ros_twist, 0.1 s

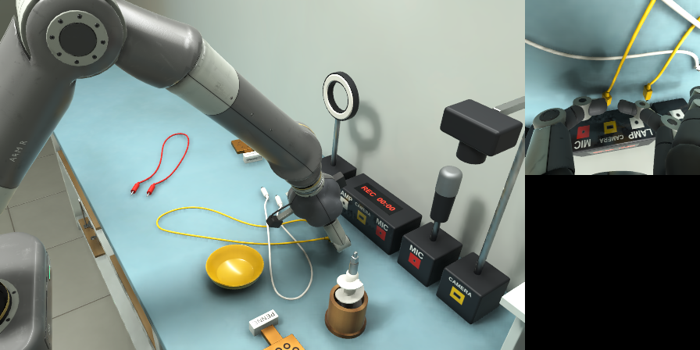R 707 79 26, 41 16 -90, -5 99 16, 16, tips 0 -21 158, 30 124 157, 0 18 160, -30 125 157. Base. Camera 317 -575 689, 28 77 -57, 94 -34 0

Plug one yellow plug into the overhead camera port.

twist: {linear: {x: 0.000, y: 0.018, z: -0.005}, angular: {x: 0.00, y: 0.00, z: 0.00}}
gripper: {position: 0.016}
thumb: {thumb_x: 0.000, thumb_y: 0.000, thumb_z: 0.000}
index: {index_x: 0.000, index_y: 0.000, index_z: 0.000}
middle: {middle_x: 0.000, middle_y: 0.000, middle_z: 0.000}
ring: {ring_x: 0.000, ring_y: 0.000, ring_z: 0.000}
cmd_vel: {linear: {x: 0.000, y: 0.000}, angular: {z: 0.00}}
